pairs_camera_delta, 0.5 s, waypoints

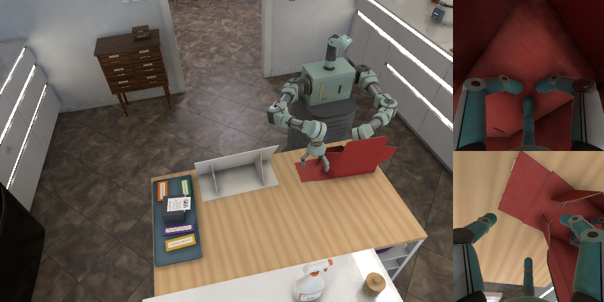R 464 59 1631, 20 67 72, 97 -22 -6, 115, tips 0 -66 147, 56 33 147, -57 32 147. L 693 83 1755, 8 70 71, 99 4 -16, 23, tips 0 22 127, 17 -9 126, -16 -9 127. Base. Camera 1370, -8 -69 -72

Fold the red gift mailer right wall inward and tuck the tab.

R: position x=+55 y=-34 z=+17 rotation rx=+0.0 ry=+0.9 rz=-0.8 grip=+1 thumb thumb_x=+0 thumb_y=+0 thumb_z=+0 index index_x=+1 index_y=+0 index_z=+0 middle middle_x=+0 middle_y=+0 middle_z=+0 | L: position x=+1 y=+10 z=+11 rotation rx=+0.6 ry=-0.1 rz=+0.0 grip=+15 thumb thumb_x=+0 thumb_y=+6 thumb_z=+6 index index_x=+7 index_y=-4 index_z=+6 middle middle_x=-6 middle_y=-4 middle_z=+5
